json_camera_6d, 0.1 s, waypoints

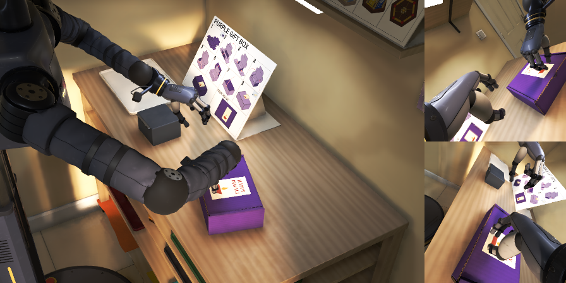R 2 125 1575, 0 79 62, -19 -60 77, 23, tips 15 28 124, 24 66 125, 6 66 125, -9 41 65, -22 39 59. L -52 -61 1688, 40 79 47, -87 17 46, 52, tips 15 -13 124, 23 -80 125, 7 -80 125, -10 -40 66, -22 -39 60. Base. Camera 1178, 0 -79 -62
{"right": {"position": [0.002, 0.125, 1.575], "rotation": [-0.981, 0.117, -0.153, -0.192, -0.605, 0.773], "gripper": 0.023, "thumb": [0.015, 0.028, 0.124], "index": [0.024, 0.066, 0.125], "middle": [0.006, 0.066, 0.125], "ring": [-0.009, 0.041, 0.065], "little": [-0.022, 0.039, 0.059]}, "left": {"position": [-0.052, -0.061, 1.688], "rotation": [-0.283, 0.591, -0.755, -0.870, 0.173, 0.461], "gripper": 0.052, "thumb": [0.015, -0.013, 0.124], "index": [0.023, -0.080, 0.125], "middle": [0.007, -0.080, 0.125], "ring": [-0.010, -0.040, 0.066], "little": [-0.022, -0.039, 0.060]}, "base": [0.000, 0.000, 0.000]}

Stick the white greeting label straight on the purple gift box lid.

{"right": {"position": [0.013, 0.127, 1.505], "rotation": [-0.994, 0.069, -0.090, -0.113, -0.652, 0.750], "gripper": 0.033, "thumb": [0.015, 0.023, 0.124], "index": [0.024, 0.070, 0.126], "middle": [0.006, 0.070, 0.125], "ring": [-0.009, 0.041, 0.066], "little": [-0.022, 0.039, 0.059]}, "left": {"position": [-0.052, -0.061, 1.687], "rotation": [-0.283, 0.592, -0.755, -0.870, 0.173, 0.462], "gripper": 0.051, "thumb": [0.015, -0.013, 0.124], "index": [0.023, -0.080, 0.125], "middle": [0.007, -0.079, 0.125], "ring": [-0.010, -0.040, 0.065], "little": [-0.021, -0.039, 0.060]}, "base": [0.000, 0.000, 0.000]}
